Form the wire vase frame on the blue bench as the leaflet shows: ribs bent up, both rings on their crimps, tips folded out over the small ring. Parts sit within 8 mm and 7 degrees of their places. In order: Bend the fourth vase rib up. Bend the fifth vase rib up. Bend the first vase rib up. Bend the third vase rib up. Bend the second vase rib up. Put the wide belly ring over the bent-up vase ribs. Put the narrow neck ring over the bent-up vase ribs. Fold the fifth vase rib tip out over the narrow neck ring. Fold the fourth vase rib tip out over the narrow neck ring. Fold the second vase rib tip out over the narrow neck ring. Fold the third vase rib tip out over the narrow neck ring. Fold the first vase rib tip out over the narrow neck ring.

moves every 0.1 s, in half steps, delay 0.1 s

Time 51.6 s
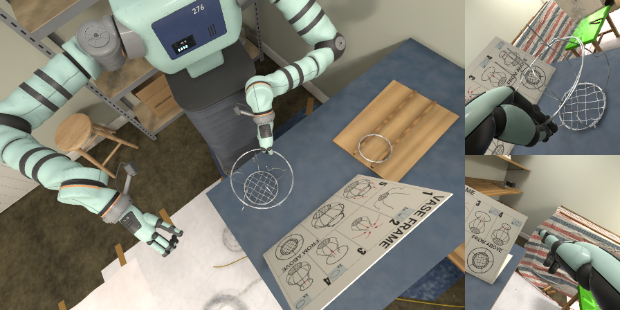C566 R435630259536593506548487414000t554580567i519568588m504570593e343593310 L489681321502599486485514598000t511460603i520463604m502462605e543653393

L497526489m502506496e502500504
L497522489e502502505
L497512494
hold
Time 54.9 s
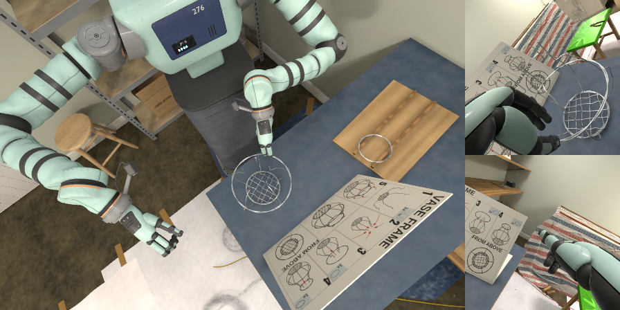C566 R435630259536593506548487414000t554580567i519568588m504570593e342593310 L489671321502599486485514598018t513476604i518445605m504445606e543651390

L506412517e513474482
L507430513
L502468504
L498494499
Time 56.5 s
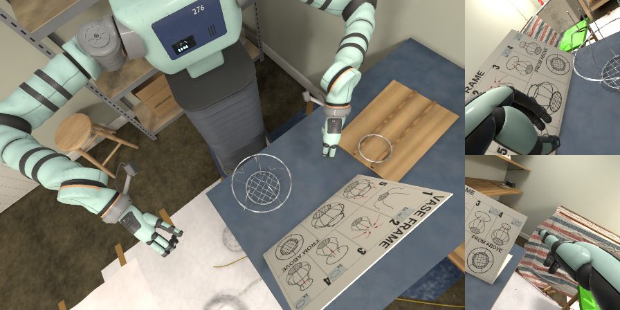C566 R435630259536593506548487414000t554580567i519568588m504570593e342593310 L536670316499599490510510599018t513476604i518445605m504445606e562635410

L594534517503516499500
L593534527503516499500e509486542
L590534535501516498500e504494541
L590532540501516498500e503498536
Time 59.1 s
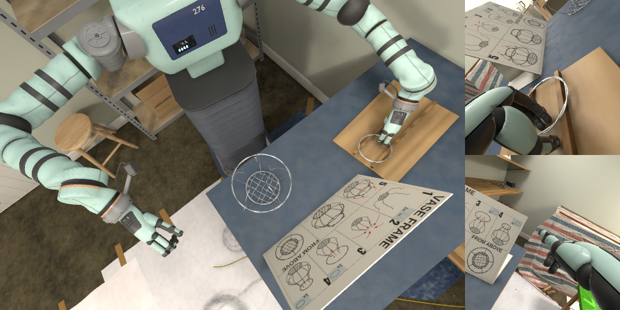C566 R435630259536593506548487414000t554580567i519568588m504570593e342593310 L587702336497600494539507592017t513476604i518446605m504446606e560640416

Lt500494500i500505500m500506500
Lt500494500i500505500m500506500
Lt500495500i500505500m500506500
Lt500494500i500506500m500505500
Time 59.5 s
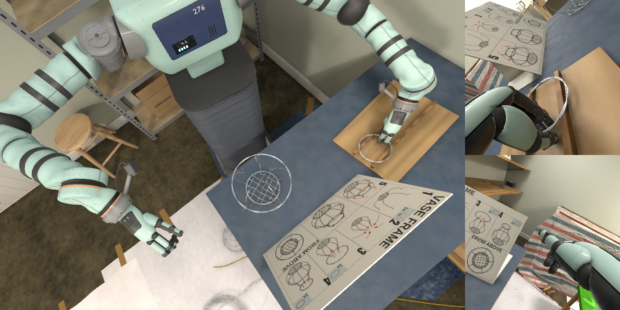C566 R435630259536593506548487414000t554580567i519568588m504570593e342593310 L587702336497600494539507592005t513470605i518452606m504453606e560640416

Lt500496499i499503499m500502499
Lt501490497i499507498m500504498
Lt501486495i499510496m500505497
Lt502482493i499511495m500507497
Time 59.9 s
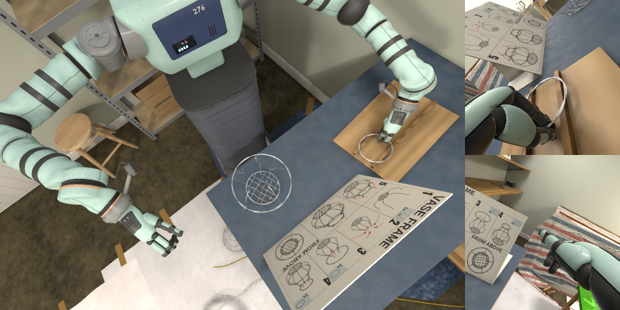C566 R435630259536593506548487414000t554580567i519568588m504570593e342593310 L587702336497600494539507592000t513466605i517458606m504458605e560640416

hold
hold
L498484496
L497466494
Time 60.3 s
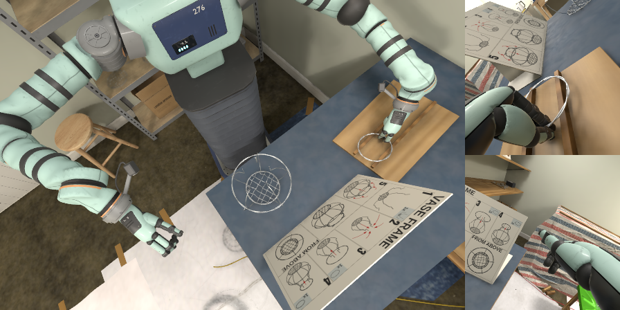C566 R435630259536593506548487414000t554580567i519568588m504570593e342593310 L587702336497600494539507592000t511464604i517459605m503460604e560640416

L493450489
L487436483i499511495
L481430473
L475430463
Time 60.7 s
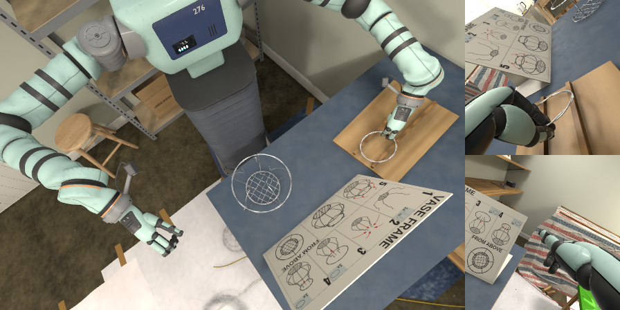C566 R435630259536593506548487414000t554580567i519568588m504570593e342593310 L585692334498600494539507592000t511463604i516458605m503460604e563635418

L471434458
L469438457
L466444455
L459448454
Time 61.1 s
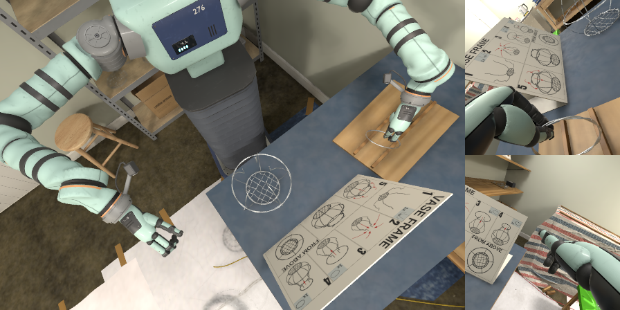C566 R435630259536593506548487414000t554580567i519568588m504570593e342593310 L579677326498600494539507592000t511463604i514457605m503460605e565629415

L444450452
L429452451499498502500
L421456448497496501500t503489496i502508497m501502499
L418456449497496501500
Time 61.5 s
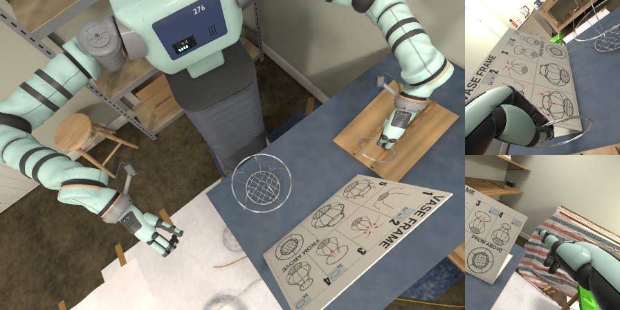C566 R435630259536593506548487414000t554580567i519568588m504570593e342593310 L568666316498600494538507592000t511463604i514457605m503460604e566625409

L418458449499496502500i502509497
L417460448499496502500
L417458448497496501500t503484493i500512495m501506497
L418458449
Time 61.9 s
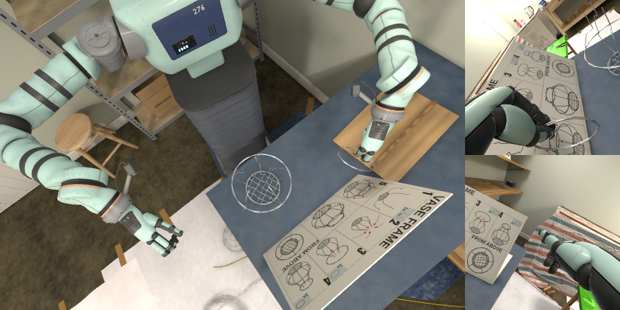C566 R435630259536593506548487414000t554580567i519568588m504570593e342593310 L550657305497600492535508593000t512463604i518458606m503460605e565623400

L418458449499498502500
L417458448499496502500
L417458448497496501500t502485494m500506497
L417458448497496501500i495508496
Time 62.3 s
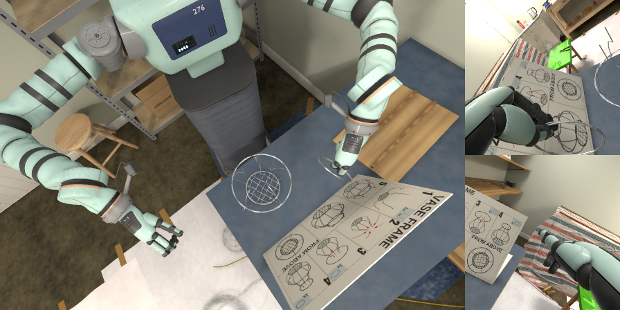C566 R435630259536593506548487414000t554580567i519568588m504570593e342593310 L532647294497600491532509594000t513461603i521461604m504460605e561619386

L417456448497496501500
L418458449497496501500i496510496
L419460452
L419464456497496501500
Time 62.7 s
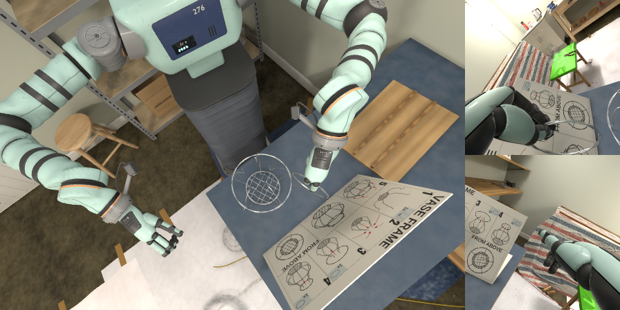C566 R435630259536593506548487414000t554580567i519568588m504570593e342593310 L513638283497599490529511595000t511461604i517458605m504460605e552614372

L420472466
L419480477497496501500
L414494497
L409510515497496501500
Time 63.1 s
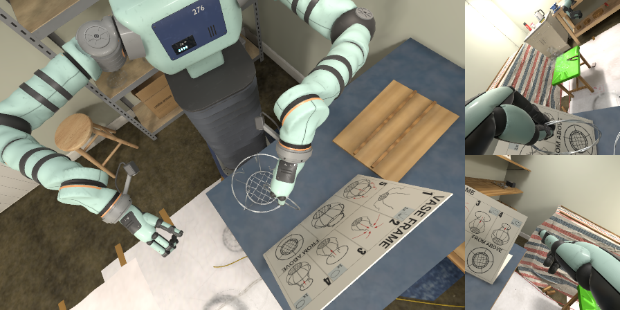C566 R435630259536593506548487414000t554580567i519568588m504570593e342593310 L496631276497599488526512596000t511461604i517458606m504460605e542610361

L408522528
L416526535499498502500
L450518523
L484506505
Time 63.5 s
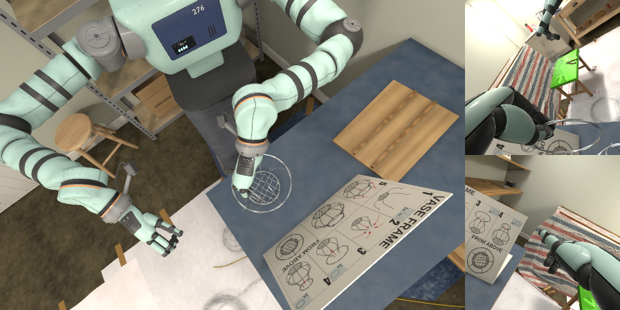C566 R435630259536593506548487414000t554580567i519568588m504570593e342593310 L476635282497599487524514596000t511461604i517458606m504460605e536612357

hold
hold
hold
L503516511500496500500
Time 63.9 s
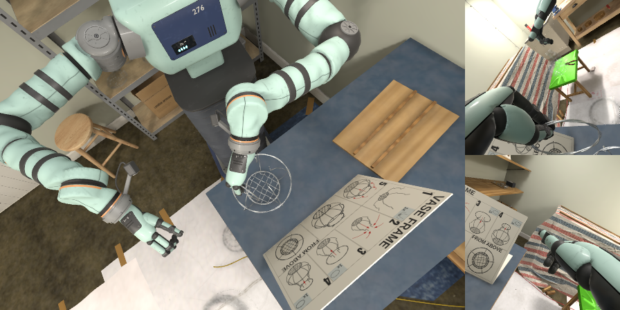C566 R436630259536593506548487414000t554580567i519568588m504570593e343593310 L474636283496599487524514596000t511461604i517458606m504460605e536612356

L509530526500494500500
L514528533500496500500
L520522534
L523518536
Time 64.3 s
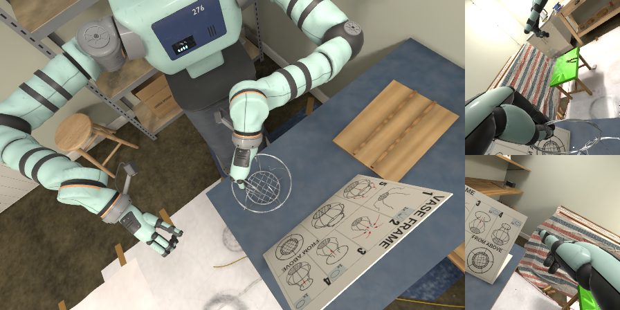C566 R435630259536593506548487414000t554580567i519568588m504570593e342593310 L476640288497599486521514597000t511461604i517458606m504460605e539616360

L523518536
L522520533
L520522530
L518524529
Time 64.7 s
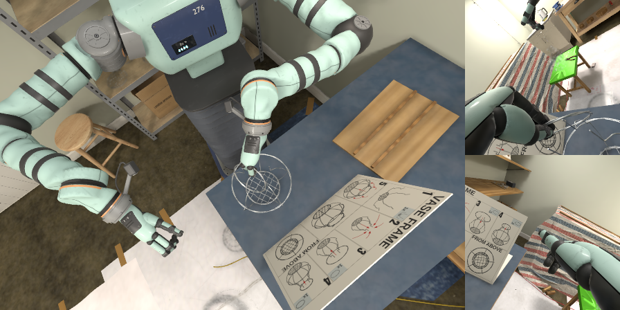C566 R435630259536593506548487414000t554580567i519568588m504570593e342593310 L481644297497599486521515597000t511461604i517458606m504460605e546619367

L519526527
L517528523
L514530520
L512532516
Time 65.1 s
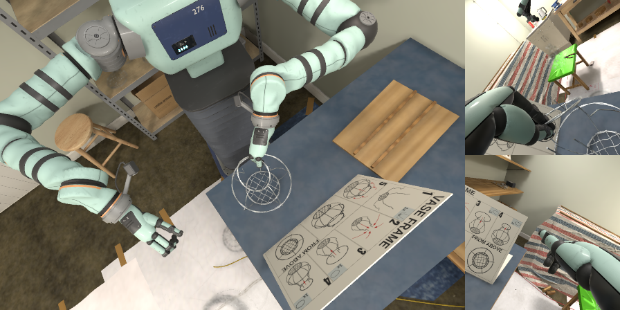C566 R435630259536593506548487414000t554580567i519568588m504570593e342593310 L486650304497599486521514597000t511461604i517458605m504460605e551622373

L508532514
L507530508
L504530505
L502530501
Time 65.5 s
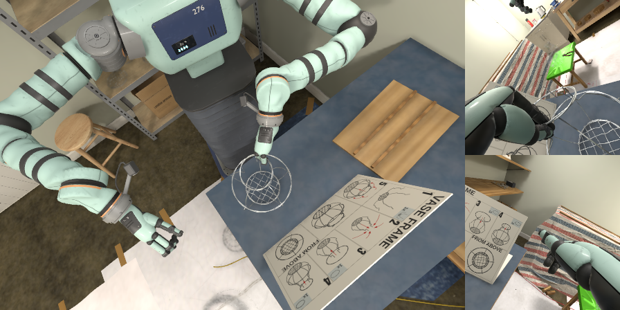C566 R435630259536593506548487414000t554580567i519568588m504570593e342593310 L488657307497599486521514597000t511461604i517458605m504460605e553627378

L500528500
L500528500
L499526497
L498524495
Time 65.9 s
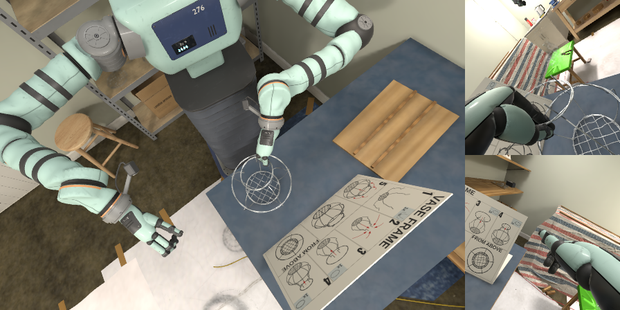C566 R435630259536593506548487414000t554580567i519568588m504570593e342593310 L488663308497599486521514597000t511461604i517458605m504460605e553631380

L497522494
L498520492
L496518491
L497512494
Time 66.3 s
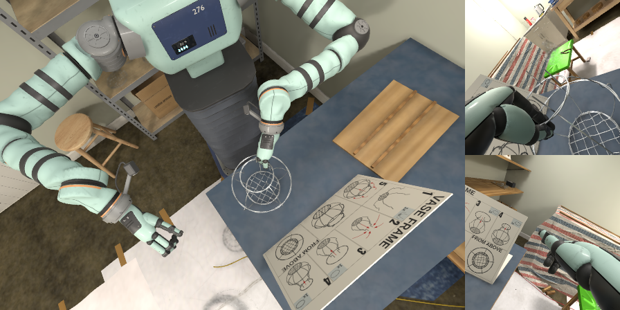C566 R435630259536593506548487414000t554580567i519568588m504570593e342593310 L488668307497599486521514597000t511461604i517458605m504460605e551633381

Lt503485494
hold
Li500512495
hold
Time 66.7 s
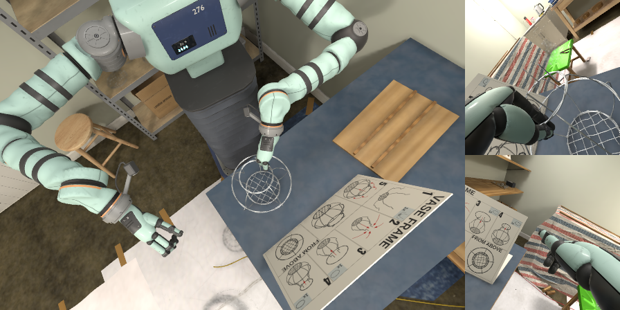C566 R435630259536593506548487414000t554580567i519568588m504570593e342593310 L488670307497599486521514597000t511461604i517458605m504460605e551634381

L506500497
L511500497t502485494
L508500498t501488495i497509496m500506498
Lt501490496i497508497m500505498
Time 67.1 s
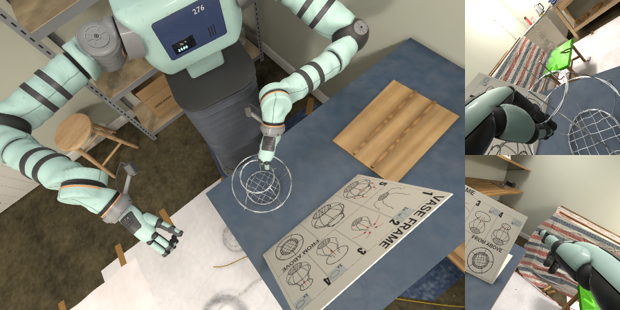C566 R435630259536593506548487414000t554580567i519568588m504570593e342593310 L489670307497599486521514597000t512460604i520459605m504460605e552634382

hold
L498500496
Lt501492497i499507497m500504498
Lt500497499i500502499m500501499
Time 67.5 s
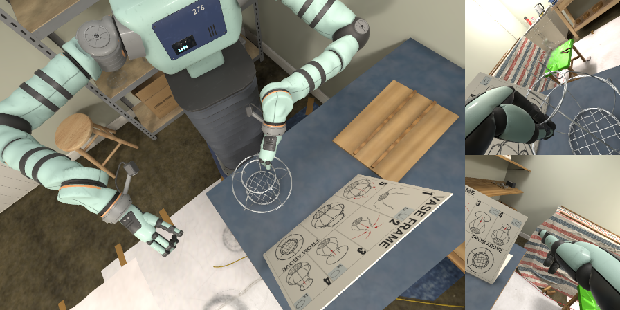C566 R435630259536593506548487414000t554580567i519568588m504570593e342593310 L490670307497599486521514597000t512461604i518458606m504460606e552634382

Lt500501500i500499500m500499500
Lm500499500
Lt500502500i500499500m500498500
Lt500503500i500498500m500498500
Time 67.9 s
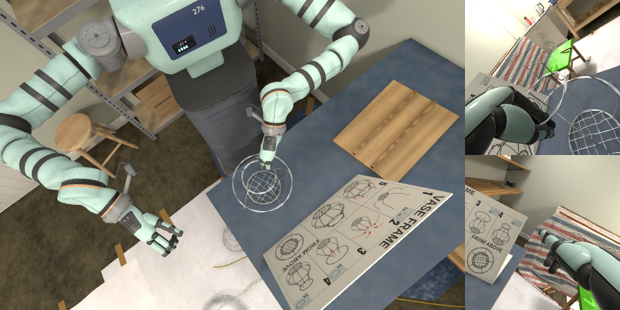C566 R435630259536593506548487414000t554580567i519568588m504570593e342593310 L490670307497599486521514597000t512462604i518456606m504459606e552634382

Lt500507500i500495500m501494500
Lt500512500i500490500m500492499
Lt500512500i499492499m500491499
Lm499492500
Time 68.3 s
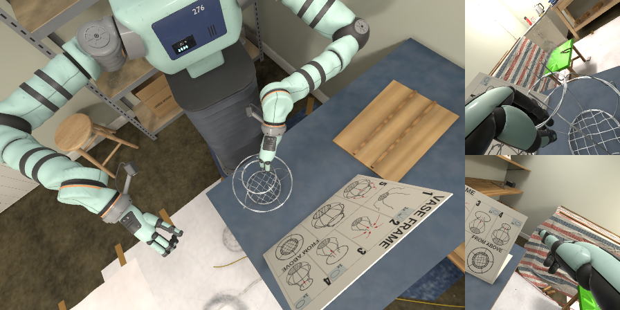C566 R435630259536593506548487414000t554580567i519568588m504570593e342593310 L490670307497599486521514597007t512470604i518449606m505452605e552634382

hold
Li500499500
L499496497
L499480497
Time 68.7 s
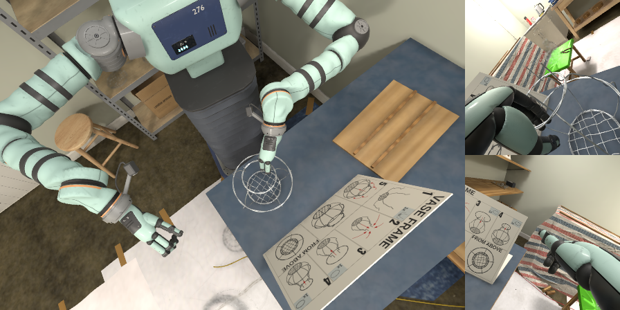C566 R435630259536593506548487414000t554580567i519568588m504570593e342593310 L490670307497599486521514597017t513476604i518446605m504446605e552634382

L499462497
L499444497
L498432495
L498424496
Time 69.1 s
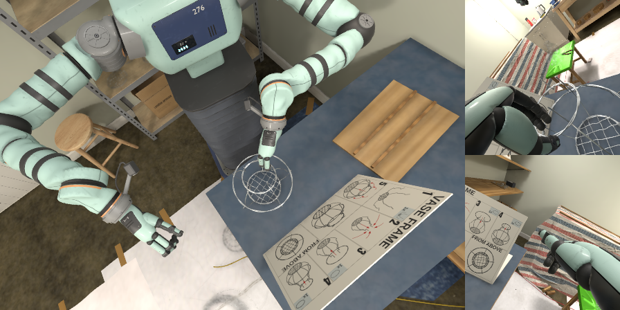C566 R435630259536593506548487414000t554580567i519568588m504570593e342593310 L490660307497599486521514597018t513476604i518445605m504446605e553629380

L499424497
L499454497
L498486496
hold
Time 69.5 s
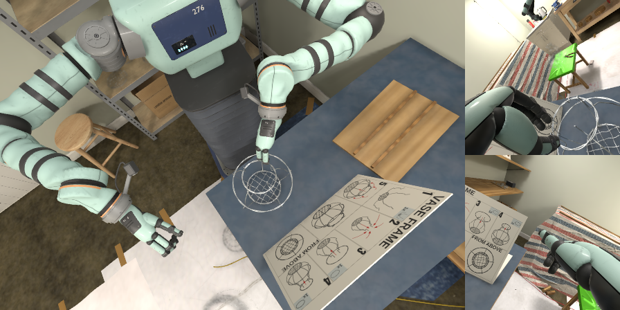C566 R435630259536593506548487414000t554580567i519568588m504570593e342593310 L490647307497599486521514597018t513476604i518445605m504446605e555620377

L500500496
Ri500500501
Rt506492505i500502506m500497499
Rt510470519i498508513m500484494
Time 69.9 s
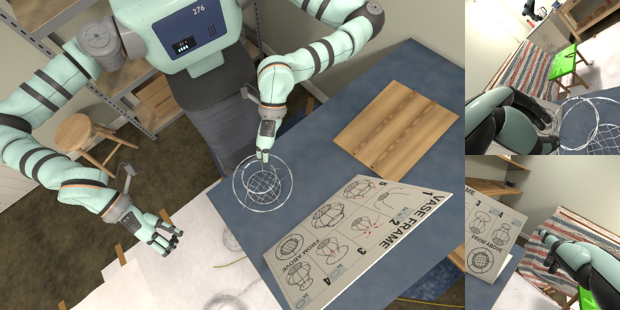C566 R435630259536593506548487414000t555580568i519568589m504570593e342593310 L490647307497599486521514597018t513476604i518445605m504446605e555620377

Rt496444533i495516515m500473484
Rt465426532i494517509m501472475
Rt454437518m501483477
Rt464464505
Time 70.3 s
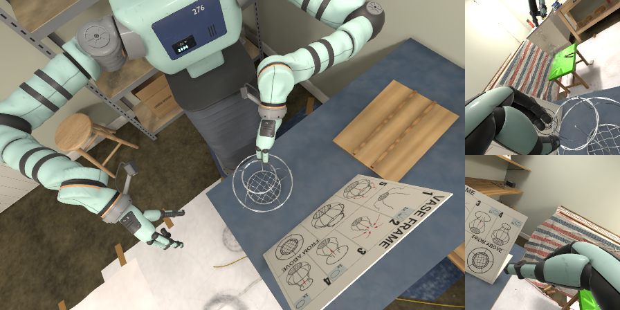C566 R435630259536593506548487414035t543517604i514587604m505541573e342593310 L490647307497599486521514597018t513476604i518445605m504446605e555620377

Rt483482497m500498493
Rt491492498
Rm500499499
Rt496498499
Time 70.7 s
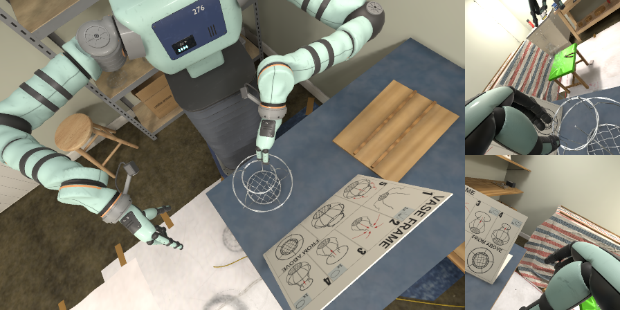C566 R435630259536593506548487414060t515491604i513589604m505537562e342593310 L490647307497599486521514597018t513476604i518445605m504446605e555620377

Lt500501501i500499501
Lt500506502i500492502m500505496
Lt500518502i498480502m500515483
Lt500527500i496472499m501518469
Lt500527497i495475496m503511466
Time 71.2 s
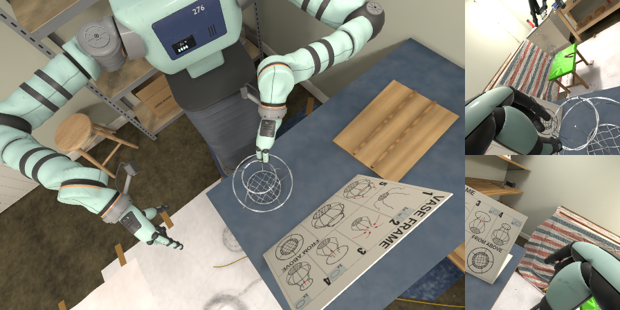C566 R435630259536593506548487414061t513489603i513589604m505537563e342593310 L490647307497599486521514597026t512483606i517436607m503453599e555620377

Lt500518497m501503478
Li499494498m500499488
Lt500504499
hold
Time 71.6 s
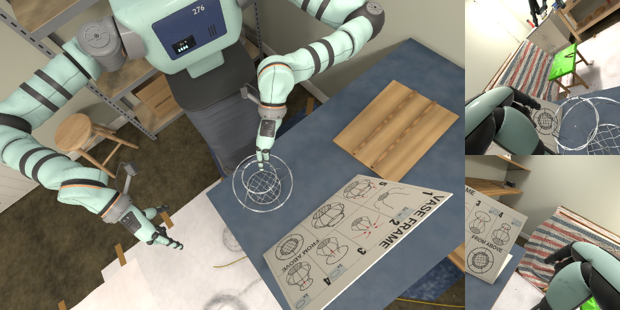C566 R435630259536593506548487414061t513489603i513589604m505537563e342593310 L490647307497599486521514597059t512509604i513412604m505464565e555620377

hold
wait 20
R512506507502498501500t500504501i500496501 L500500496501494503500t501499500i500504501
R527510518503496502500t500510499i500491499 L502498492501486507500t500495501i499510499
R532512520503496502500t500510498i500491498 L505498491502484508500i500509498
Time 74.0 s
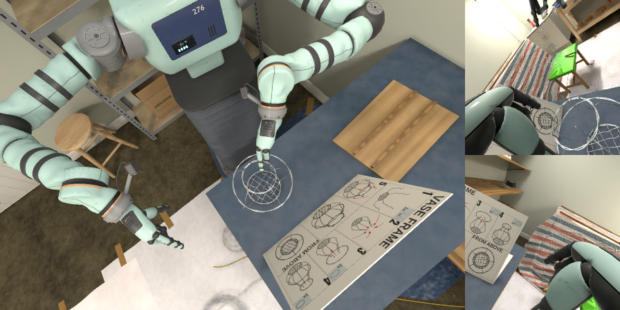C566 R437631260536593507549487414060t513490603i513588604m505537563e343593310 L490647307496599486519514597060t513510603i513412604m505463563e555620377

R532512520505494503500t500508495i500493495 L505498491502486508500t500493500i500507495
R530512519505494503500t500505495i500495494 L502498492500486509500t500493497i500504494
R530514519503496502500t500505494i500496494 L502498492500486509500t500494495i500504494
R530512519504496500500t500506493i500496494 L504498493502486508500t500495494i500504494
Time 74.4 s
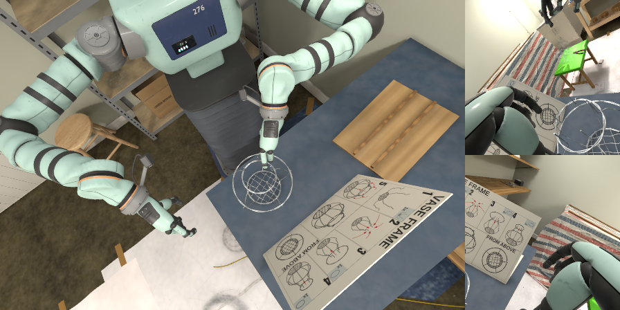C566 R444633265533594511553491415042t513502599i513576600m505537563e347594307 L491647306491599486507514599046t513502604i513424600m505463563e554621377

R529512521504494500500t500505493i500496494 L504498493502486508500t500495493i500504494
R531512522503494502500t500504495i500496495 L502498492500486509500t500495493i500505495
R532512520503496502500t500504497i500496497 L504500493500486509500t499495494i500505498
R530512519505496503500t500505499i500495499 L504500493502486508500t499496495i500505499
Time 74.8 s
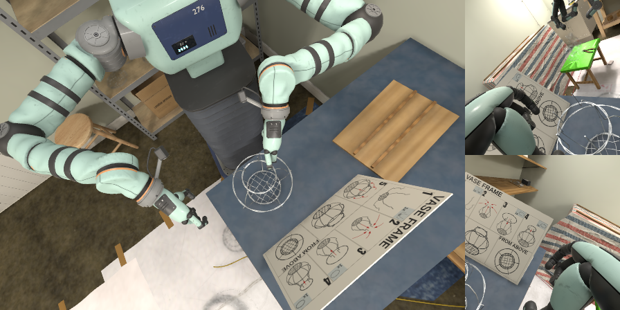C566 R451636271532594515556494417032t513508591i513570592m505537563e352596304 L492646305486598486495514599035t513495595i513430592m505463563e554621377

R530512519505494503500t500505500i500495500 L505498491502486508500t500495497i501505500
R530512519503494502500t500505500i500495500 L502498492501486507500t501495499i501505500
R530512519503496502500i501495500 L502500492501486507500t501496500i501505500
R530512519503496502500t501503500i501495500 L502498492500486509500t501495500i501505500
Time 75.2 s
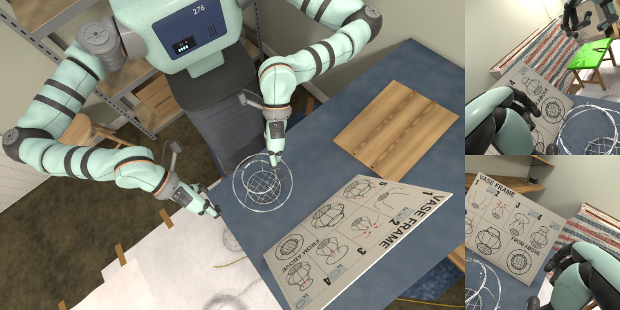C566 R458638276529594519559498419024t513514591i513564591m505537563e358598301 L493646304481597485484512598026t513489591i514436591m505463563e554622377

R532512520504494500500i501495500 L502498492501486510500i500505500
R532512520504494500500i500495500 L501500494502486508500t500497500i500505500
R530512519505496503500t500502500i500495500 L501500494501486507500t500497500i500505500
R529512518503496502500t500504500i500495500 L499500493500486509500t500497500i500505500
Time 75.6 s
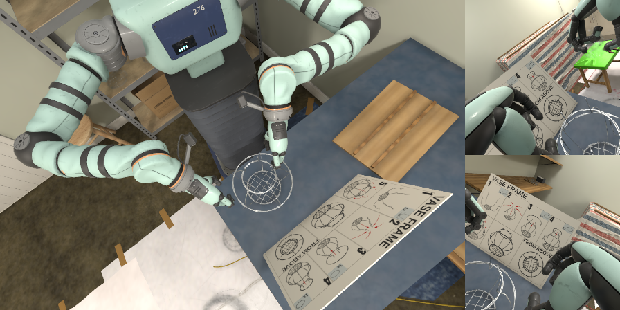C566 R465641282527593522562501422017t514517591i514558591m505537563e364600299 L493645303476596483472510596018t514484591i514443591m505463563e553623377

R527512518503496502500t500504500i500495500 L499502493501486510500t501496500i501505500
R525512517503496502500t501504500i501495500 L499502493501488507500t501496500i501505500
R523512513t501504500i501495500 L499504490500490504500t501496500i501505500
R522514510502498501500t501504500i501495500 L499504490502492504500t500496500i500505500
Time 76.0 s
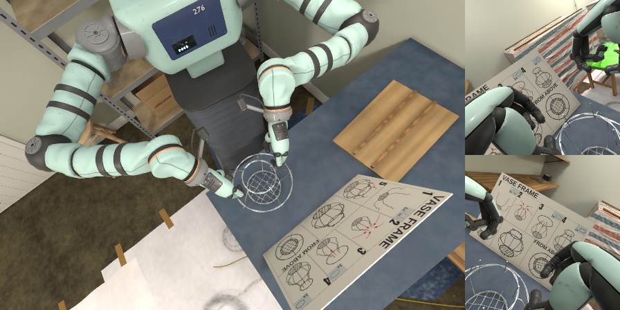C566 R472643287525593526564504423010t514521591i515552592m505536562e370602297 L493645302472594480462508592011t514480591i515449592m505463563e553624376

R520514509503498499500t500504500i500495500 L496504491502492505500t500495500i500505500
R517514507t500504500i500495500 L490508490t500495500i500505500
R513514505t500504500i501495500 L484514491t500496500i501505500
R512514502 L484516491t500496499
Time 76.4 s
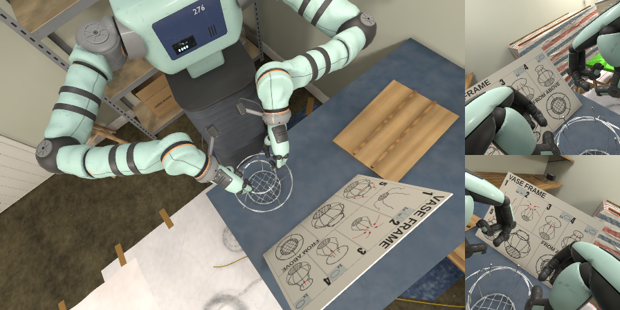C566 R476646290524593527565505424003t515526591i516546592m505536562e375604296 L492647300470593479457506590003t515474591i516454592m505463563e551625375

R512512502t500504500 L485514489t500496499
R507508499t500505500 L491508492t500495500
L496504495t500495500
Rt500505500 Lt500495500
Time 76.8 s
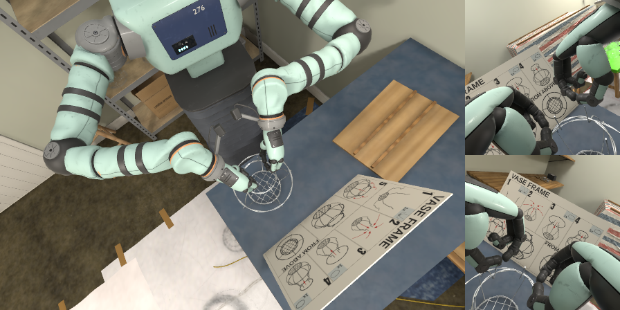C566 R479649291525593527565505424000t515531591i517543592m505536562e377606296 L490649299470593479457506590000t515470591i516458592m505463563e549627374

Rt500505499 Lt500495500
R498504496t501506496i501494496m500500499 L498502496t500499499i500502498m500500499
R499520497t500502498i500496498m500500497e510502499 L499518497t500498498i500503498m500500497
R499536497 L499536497t501498498
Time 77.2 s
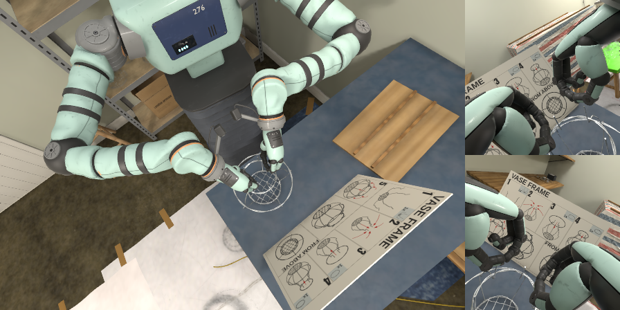C566 R479649291525593527565505424000t515535591i517543592m505536562e377606296 L490650299470593479457506590000t514466591i516457592m505463562e549627373

R499540497m500500497 L501544498m500500497
R498538496m500500498 L503544499m500500498
R497530494t500502499i500498499m500500498 L505532498m500500498
R493522492 L507518499
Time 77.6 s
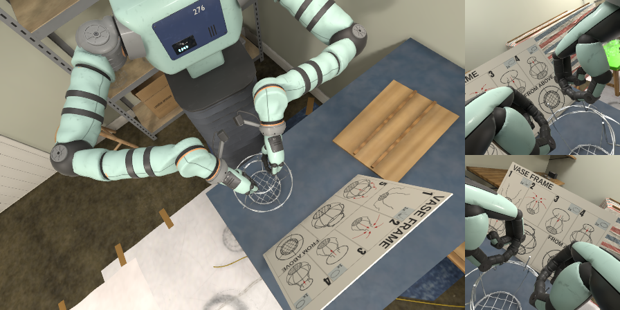C566 R479657291525593527565505424000t514533591i516542591m505537559e377610296 L490659299470593479457506590000t515466590i516458592m506463559e548633376

R490512485 L511518501
R487504479t501501499i501499499 L509520500
R483500474 L505512498t501495497i501504497
R482500471 L504504498t502489493i503511492
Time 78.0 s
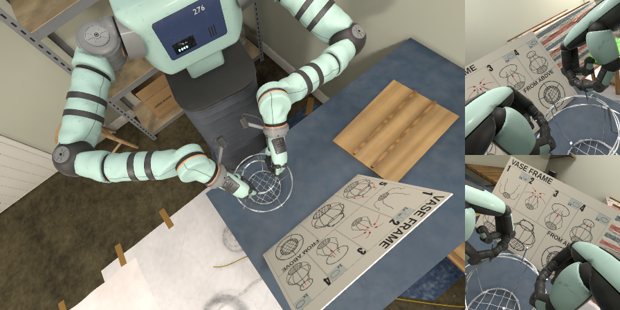C566 R477660288525593527565505424000t514533591i516542592m505537557e376611297 L492663300470593479457506590000t515466590i516458591m506463558e549635379

R483502474 Lt503482488i504517487m500500498
R482506476t501509495i501491494 Lt503481486i504517485
R482510476499500502500t502516489i503484487m500500499 Lm500500497
R483514477t503519486i504482484m500500498 Lt503483488i504515488
